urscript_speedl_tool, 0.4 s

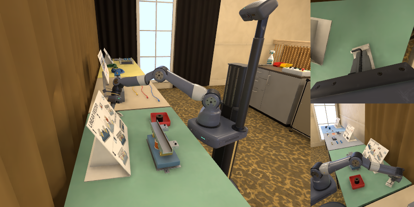R -312 548 1164, -22 84 -50, -67 25 70, 4. Base. Camera 586, 1 38 93, 100 -2 0

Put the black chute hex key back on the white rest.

speedl(in_tool([-0.006, 0.007, 0.018, 0.00, 0.00, 0.00]), a=5)
rq_move(255)
set_base([0.000, 0.000, 0.000])
